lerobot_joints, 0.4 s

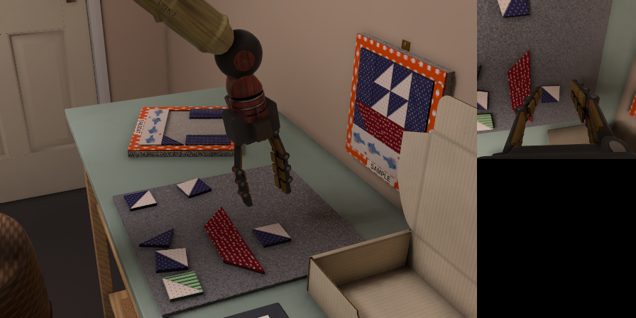R joints 5 8 30 92 0 39 78, 630 -49 92, 19 -2 -98, 97 13 19, 66. Torso joints 119. Base. Camera 271 -937 653, 29 84 -46, 95 -32 0
{"j1.pos": 4.8, "j2.pos": 8.0, "j3.pos": 30.1, "j4.pos": 92.0, "j5.pos": -0.1, "j6.pos": 38.7, "j7.pos": 77.8, "grip.pos": 50, "t1.pos": 118.7, "forward.pos": 0.0, "left.pos": 0.0, "turn_left.pos": 0.0}

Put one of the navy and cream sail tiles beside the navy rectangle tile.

{"j1.pos": 8.4, "j2.pos": 16.1, "j3.pos": 28.0, "j4.pos": 85.6, "j5.pos": -0.8, "j6.pos": 48.9, "j7.pos": 79.0, "grip.pos": 50, "t1.pos": 118.7, "forward.pos": 0.0, "left.pos": 0.0, "turn_left.pos": 0.0}
